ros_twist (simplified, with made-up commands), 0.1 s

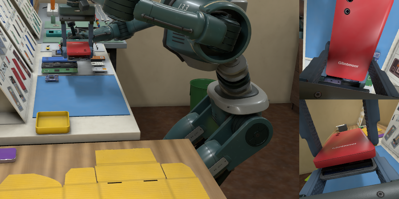R 447 -11 103, 0 100 0, 100 0 0, 71. L 448 -14 142, -1 0 -100, 100 -1 -1, 71. Base. Camera 507 1454 487, -19 -92 -34, -98 19 5

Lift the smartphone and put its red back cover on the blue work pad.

right_twist: {linear: {x: 0.000, y: 0.000, z: 0.000}, angular: {x: 0.00, y: 0.00, z: 0.00}}
right_gripper: {position: 0.060}
left_twist: {linear: {x: 0.001, y: 0.000, z: 0.030}, angular: {x: 0.00, y: 0.00, z: 0.00}}
left_gripper: {position: 0.060}
cmd_vel: {linear: {x: 0.000, y: 0.000}, angular: {z: 0.00}}
